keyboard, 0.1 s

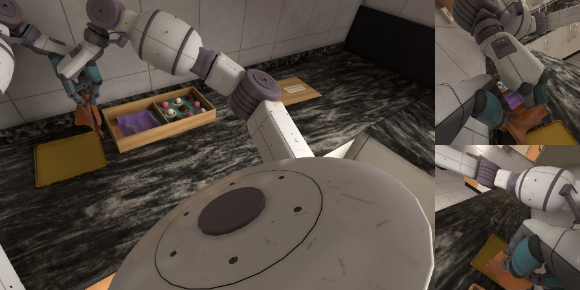R -356 440 617, 0 100 -1, -84 0 -54, 0, tips 22 49 151, 25 69 153, 9 55 79. L -401 443 679, 8 99 -11, -84 1 -54, 0, tips 21 -50 154, 24 -70 155, 9 -56 78. Base. Camera 662, 5 70 72, 100 -7 0

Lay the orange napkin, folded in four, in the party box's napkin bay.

R> a7 f5 w7 L> a7 f5 w7
